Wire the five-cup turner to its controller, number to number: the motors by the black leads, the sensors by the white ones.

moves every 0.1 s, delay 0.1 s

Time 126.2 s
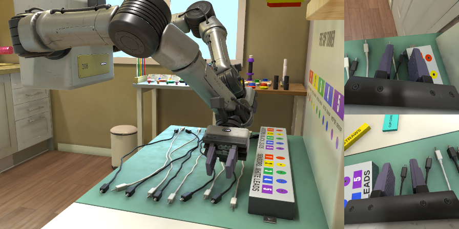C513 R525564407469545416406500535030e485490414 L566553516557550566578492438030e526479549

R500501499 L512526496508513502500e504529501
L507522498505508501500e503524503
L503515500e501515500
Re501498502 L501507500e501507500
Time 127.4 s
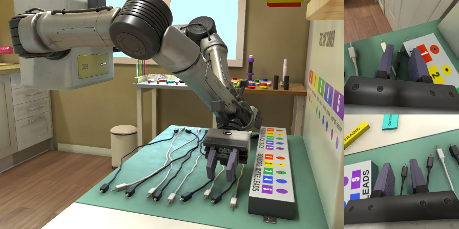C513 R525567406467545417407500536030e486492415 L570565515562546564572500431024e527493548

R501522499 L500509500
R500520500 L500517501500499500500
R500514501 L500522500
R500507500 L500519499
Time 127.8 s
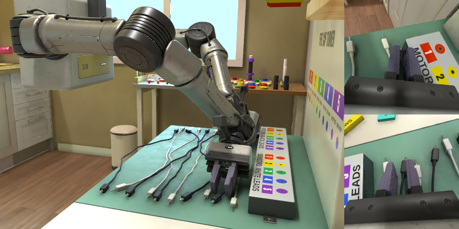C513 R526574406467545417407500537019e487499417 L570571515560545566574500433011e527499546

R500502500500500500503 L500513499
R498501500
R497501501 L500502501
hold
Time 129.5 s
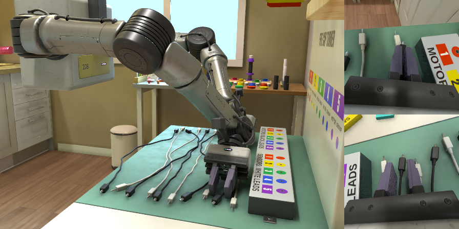C513 R525575406467546417407500537022e486498416 L563572519545546577586500449004e527502547

R496503492 L483503507500484500500
L489505504500488500500
L495506501
L498505499
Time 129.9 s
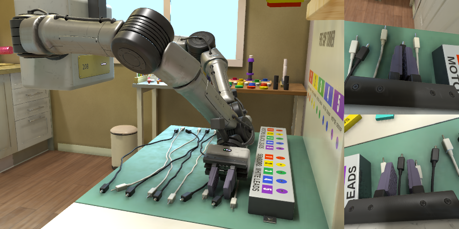C513 R525575405467546418407500537021e486498415 L559573521532545583593500464004e527505547

L499504499
L499502498500500500520
hold
hold
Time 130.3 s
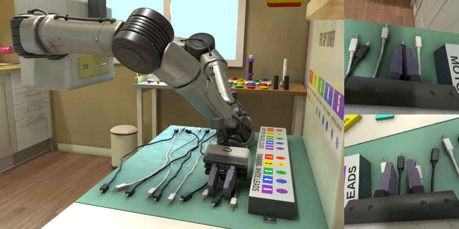C513 R525575405467546418407500537021e486498415 L558574521532545583593500464007e526506547

hold
hold
hold
hold
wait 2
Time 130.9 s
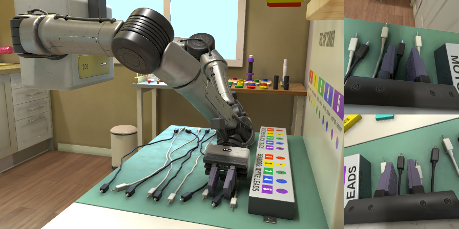C513 R525575405467546418407500537021e486498415 L558574521532545583593500464024e526506547

hold
L498500498
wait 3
R496501492 L500500500500502500500
R496500491499502501500 L501500502500504500500
R496499489 L502501507500504500500
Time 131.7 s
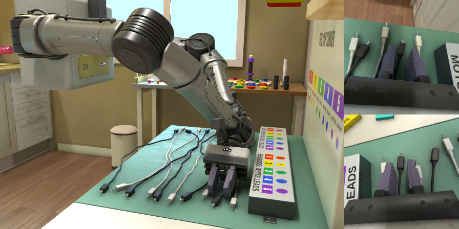C513 R524575404467546418407500537022e485498415 L558574521534545583593500462024e527506548

R498499491500502500500 L503501510500504500500
R500501495 L503502509
R500502498 L502502505
R500502499e502498503
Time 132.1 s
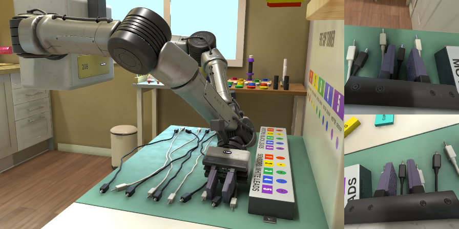C513 R523575401465546418408500540021e484499414 L559574524537545581591500458024e528505551

R499502499500500500478e502500502 L500501501500500500476
Re501500501
hold
hold
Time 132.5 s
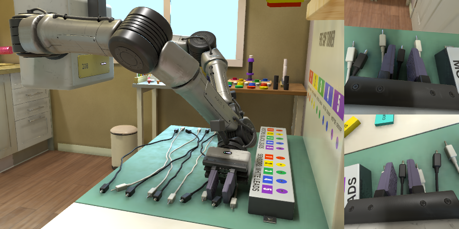C513 R523575401465546418408500540021e485498415 L559574524537545581591500458023e528505551

hold
hold
hold
hold
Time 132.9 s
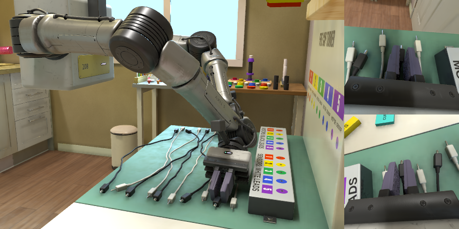C513 R524575401465546418408500540011e485498415 L560574524537545581591500458011e528505551

R500495499500499500500 L499496500499499500500
R503487498500496500500 L498489500497498500500
R512474495500490500500e494483492 L496482496492496499500
R521465492500485500500e491479489 L494478492486493498500
R522460488500482500500e487474486 L494476488483491498500
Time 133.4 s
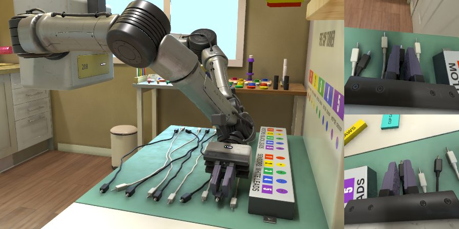C513 R527567399473546415405500531011e483492411 L558569523535551579592496462011e530499555

R520459486500481500500e483477482 L495475486483490498500e504479511
R518459485500480500500e479478479 L498476484483490499500e500474506
R517459485500480500500e476482478 L499474482483491499500e501474504
R516459487499480500500e475483479 L501473480483491498500e500479506
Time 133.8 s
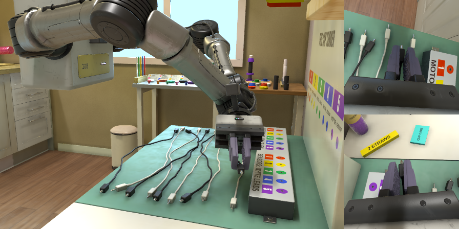C513 R535550394497546411400500503011e474482403 L557559517526569568596486478011e531489558

R515460489499480500500e474487479 L501473479483490498500
R515467492500480500500e475491481 L502474478483490498500
R515475493500480500500e478498483 L503476477483491498500
R515486495500480500500e480501485 L504487476483491498500
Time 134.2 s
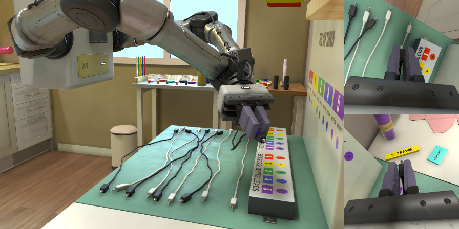C513 R542535389523546414403500474011e464479395 L557548508520583552598479496011e531484560

R514495497500480500500e482507486 L504497476482491498500
R513500499500480499500e482511486 L505505475482491498500
R512501500500481499500 L506507474483491498500
R511500502500480500500 L507508473483490498500e501517497
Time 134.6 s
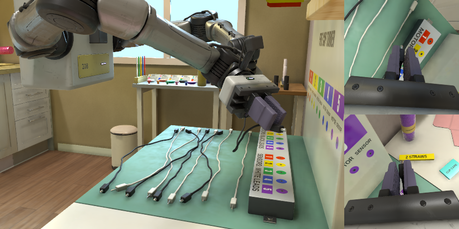C513 R547532388543546422413500451011e459481391 L559546499517592534597478512011e531485560

R510500504500480500500 L507506472482491498500
R508500506500480500500 L508505473482491498500
R507501508501480500500 L509503473483491498500
R506500509501480500500 L510501472483491498500
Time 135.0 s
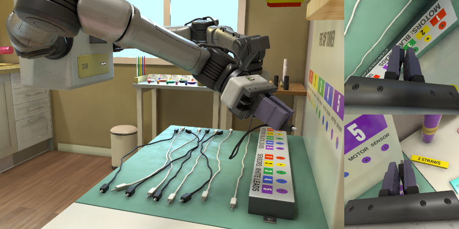C513 R551532390564545438430500428011e452482387 L562549488517598513593480531011e531491559

R506500511500480500500 L511500471483491497500
R509500516500480500500 L512502472482490498500
R512502519500481500500 L512505472482490498500
R516504517500484500500 L512511473483491498500
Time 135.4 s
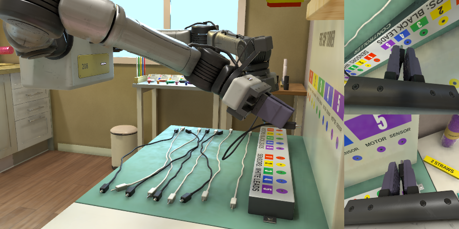C513 R555533396580546462457500410011e447482385 L567549474520597488586489549011e530497556

R519507512500488500500 L511516473483491497500
R520509504500493500500 L509520478486493498500e497516492
R519510498 L507519483489495498500
R514508496 L505514491494497499500
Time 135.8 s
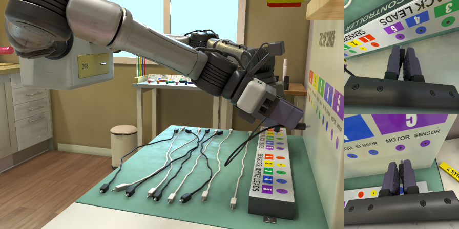C513 R563536400585546474471500404011e453484387 L572556464525592470580498560011e529504553

R510504497 L502508496
L500503499
R501501499
hold
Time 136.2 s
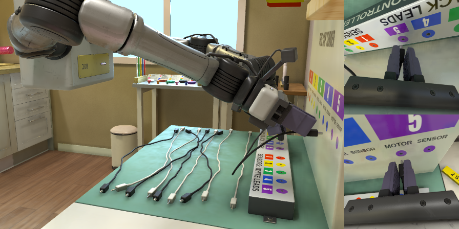C513 R566537399585546474471500404011e455485388 L572559462526591467578500562011e528506552

hold
hold
hold
L501500501
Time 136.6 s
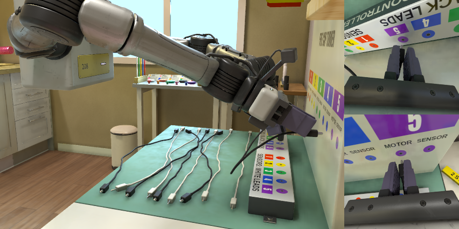C513 R566537399585546474471500404011e455485388 L572559463526591467578500562011e528506552

L501500502
hold
hold
hold
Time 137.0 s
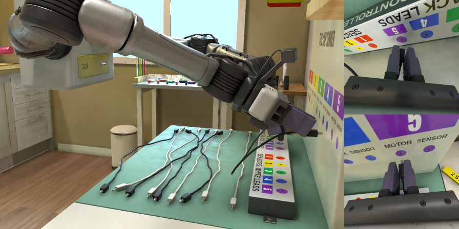C513 R566537399585546474471500404011e455485388 L573559463526591467578500562011e528506553

R505500498501500500500 L500504499498500499500
R510499497501500501500 L500509499497500498500
R510499498 L500510500497500498500
R507499498 L500507500
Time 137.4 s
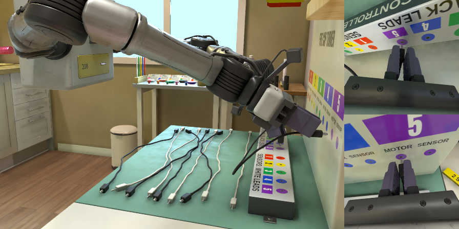C513 R569537398585547474471500404011e456485389 L573562463528589465579500562011e529507553

R505500498 L500505500500500500500
R505500498 L500505500
R505499498500500499500 L500506501501500501500
R505498498e503499502 L500507502502500502500
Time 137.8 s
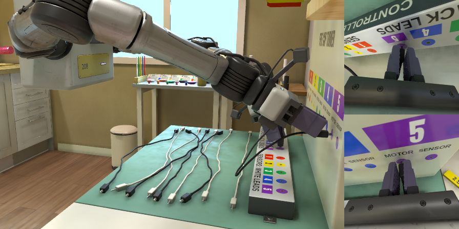C513 R571537397585547474471500404011e458485390 L573564463528589464579500562011e528509554

R504498498e503498502
Re501499501
R503498498499501498500
hold
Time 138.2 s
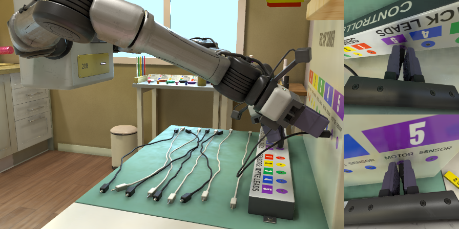C513 R571537397585547475471501404011e459484391 L573564463527590465579500562011e528509553

hold
R504498498 L500505501
R506498498 L500507501
R507498497 L500510502
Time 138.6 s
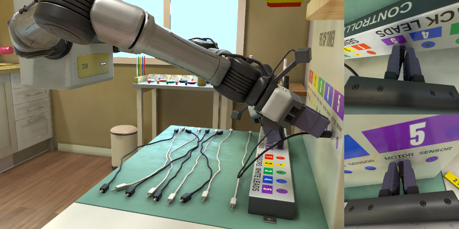C513 R572537397585546474471500404011e459484391 L573565463527590465579500562011e528509553

R507497497 L499510502502500501500
R505498498 L500506501501500501500
R501500499500500500500 L500502500500500500500
L500501500
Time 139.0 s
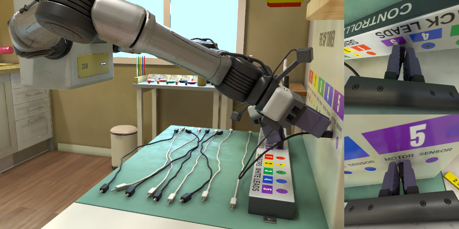C513 R572537397585547474471500404011e460484391 L573565463528589464579500562011e528509553

R501500500
L500500500
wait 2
R501500500500500500510 L500501500500500500510
R501500500500500500509 L500501500500500500509
hold
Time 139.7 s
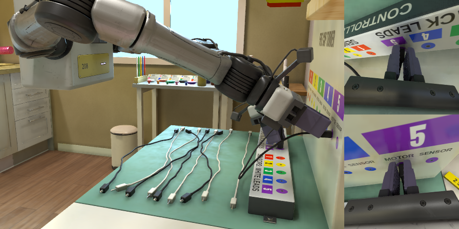C513 R572537397584547474471500404013e460484391 L573565463528589464579500562011e528510554

hold
hold
hold
L500499500
R496498501 L499494501
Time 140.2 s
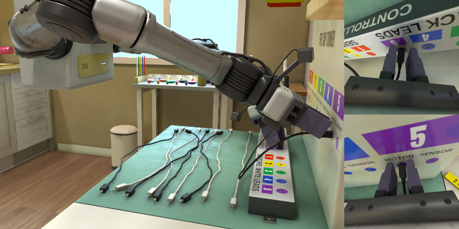C513 R572537397584547474471500404020e460484391 L573565463528589464579500562020e528510553

R491494503 L498488503
R484487504500501499500 L495477506
R476482505500502500510 L493466510500500500510e508477516
R474481503500507500500 L491462514503501500500e507472518
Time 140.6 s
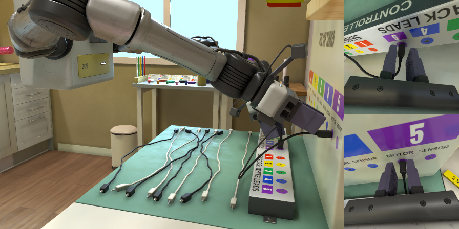C513 R568535398585547474470501405020e456483389 L571560464528589464579500562020e529507556

R477486497500513500500 L489466519506503500500e506473518
R483492493500517500500 L488478522511506501500
R489496493500519500500 L489492525515508501500
R491499493499520500500 L489501526517510502500
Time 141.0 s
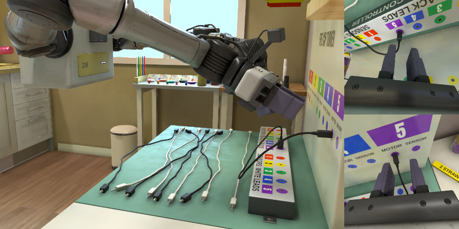C513 R558528397578547458452501412030e452479387 L566547473526593473582494557030e532495564

R491500494499520500500 L490503526517510502500
R489501495500520500500 L491504526517510501500
R487502497500520500500 L493503525517509501500
R485510499500520500500e514501509 L494501526517509501500
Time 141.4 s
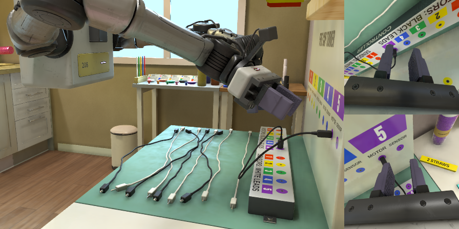C513 R554528394563546437429500429030e457479390 L562548484522597493589483541030e532492566

R485519500500519500500e517505510 L494500526517510501500e499489501
R483527501500519500500 L495498527517510501500e500488501
R482532503499520500500 L496496526517509501500e499487502
R481535505499520500500 L497496526517509501500
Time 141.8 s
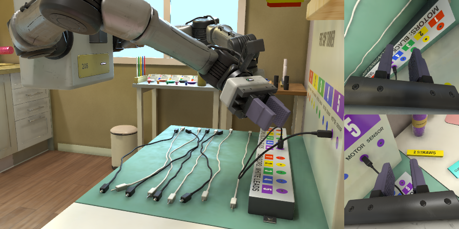C513 R547537394543546422412501452030e464483394 L560547495521597514594476523030e532487567

R480535507500519500500 L497495525517510501500
R479533509500519500500 L498492524517510501500
R479534510500520500500 L500492524517509501500
R480534510500518500500 L502493523517509501500
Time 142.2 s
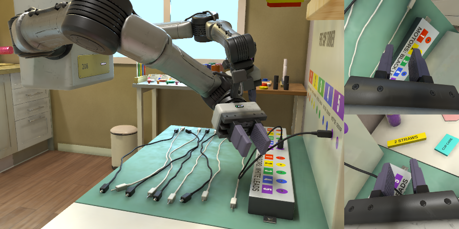C513 R539551398520546413402500478030e470493399 L559545505523591534597474504030e532483567

R481533509500516500500 L504497522518509501500
R487527505500511500500e509516509 L505506520517510501500
R494518501e506510506 L506514518517510501500
R499509500 L508518518517509501500
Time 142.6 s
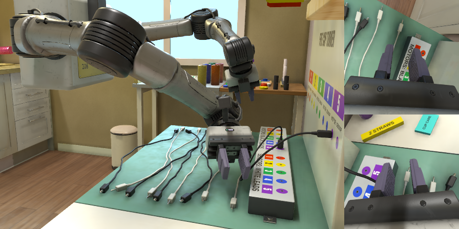C513 R532563401503545411400501497030e474500402 L560544513527582550596477487030e532482566

R500503500 L508519516517509501500
L508518515517510501500
L510518514517510501500e498508487
L510517513517509501500
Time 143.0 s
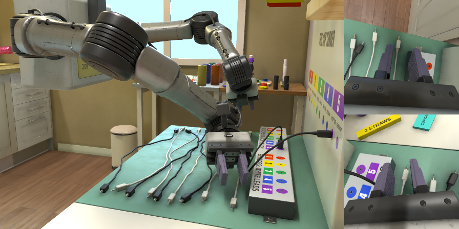C513 R532565401502546411400501498030e474501402 L564552520534568565593484468030e531486563

L510516511517509501500
L510517509516509501500
L509517507514509501500
L506517504509506500500
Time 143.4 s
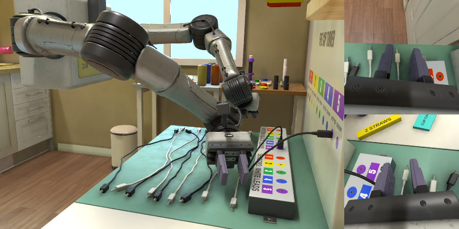C513 R532565401502546411400501498030e474501402 L569560526543550575588497452030e530492556

L503514502504503500500
L501509500
L500504500
hold
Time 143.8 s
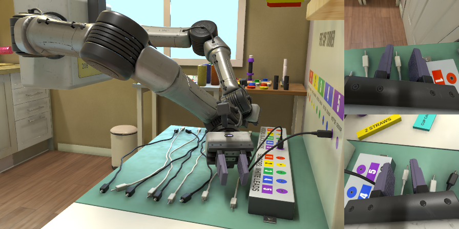C513 R532565401502546411400501498030e474501402 L570565526546546576586500448030e530495554

hold
R500504498500500501493 L500504501500500500492
R500510496500501501500 L501509502
R499517497 L501517502
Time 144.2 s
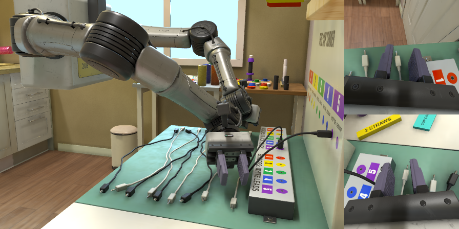C513 R532566400502546411400500498030e474502402 L570566527546546576586500448030e530497554

R499521499 L500521501
R500519500 L499519500
R500514500 L500513500
L501506500
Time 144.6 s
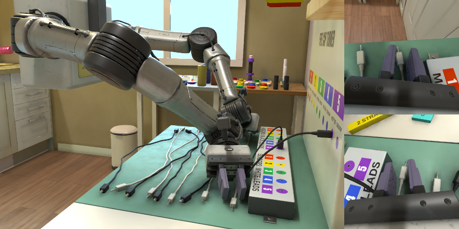C513 R532573399501546411400500499023e475506404 L570573527546546576586500448022e529502553

R500502500
hold
R500502500500500500477 L500501500500500500478
hold
hold
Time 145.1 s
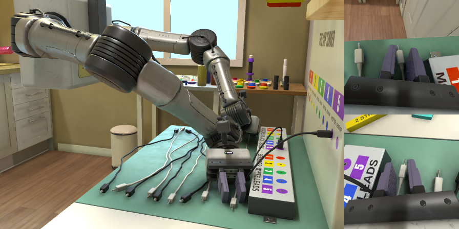C513 R532574399501545411400500499023e475507404 L570574527546545576586500448017e529503553

hold
hold
hold
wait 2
R498497500501500500500 L501494500500501500500e500491499
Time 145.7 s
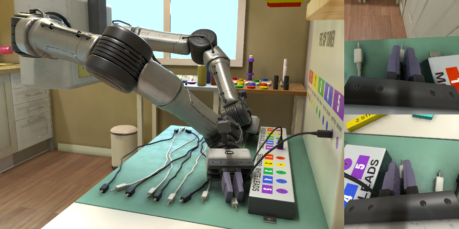C513 R532574400501545411400500499010e475507404 L570574527546545576586500448010e529503553

R498491501503501499500 L503486498500503500500
R497484504506504496500 L510472494500509500500
R497480507510508493500 L518462489500515500500
R498478510512510491500 L520456489500518500500
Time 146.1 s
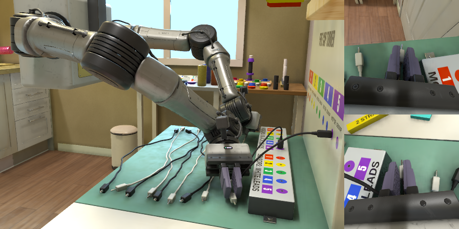C513 R531571400500549413400502501010e474505402 L572569526551545573582500443010e529497553

R499478511513510490500 L519455491500518500500
R501479512513510490500 L518455493500519500500e503468523
R503478511513510490500 L517455494500519500500e502470527
R505476512514510491500 L515456494500519500500e502476529
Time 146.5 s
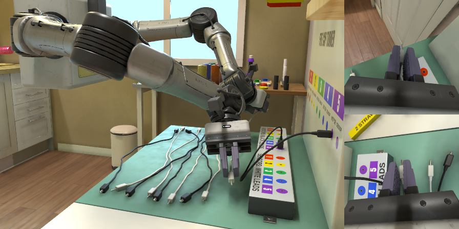C513 R531561405496566425403516519010e469500398 L581548521570546555562500421010e530479563

R506476513514510491500 L513459493500519499500e501479528
R507476514513510490500 L511471492500519499500e499481523
R508476515513510490500 L509483491500519500500e499486518
R509479514513510490500 L507493490500519500500e501497519
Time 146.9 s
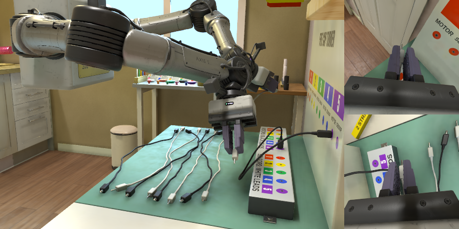C513 R534551411497580440410524537010e467496396 L586533518583545534538500407010e530471572

R510485514513510491500e499494500 L506498489500519500500e503505522
R510495516513510491500 L504501490500519500500e503506520
R512503517513510490500 L503500489500520500500e501500518
R513508516513510490500 L501500487500520500500
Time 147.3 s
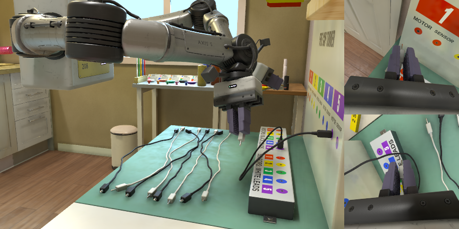C513 R537545417500589455419526552010e467495396 L588532514588545513515500401010e531473579

R514507516513509490500 L499500485500519500500
R515505516513509490500 L498501480500519500500
R515505516513510491500 L500502477500518500500
R516503516514510491500 L505505478499515500500
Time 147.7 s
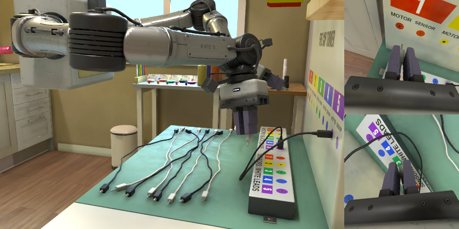C513 R544549424509596474433525570010e468500397 L588532507588545485483501401010e531473583

R517502516514510490500 L511507481499510500500
R518500515513510490500 L515509487500505500500
R519500515513509490500 L516509492500502500500
R520500514513509490500 L513507496
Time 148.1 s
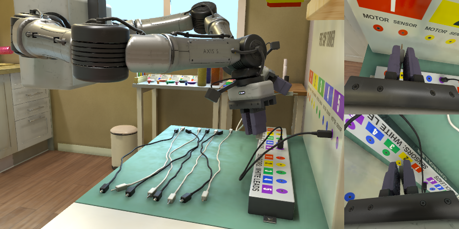C513 R551549431520598491447518583010e469504398 L593535500585545474471500404010e532477580

R520502514513510490500 L508505498
R520507514513510490500 L504502499
R521514515513510490500
R520519514512509491500
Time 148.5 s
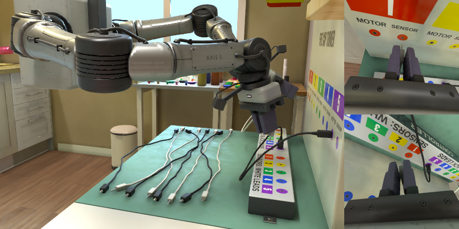C513 R559551437533594506462508592010e470510400 L596537499585545474471500404010e532478579

R518519512510508492500
R511516507506505495500e502509504
R506511503
R502505500501500499500
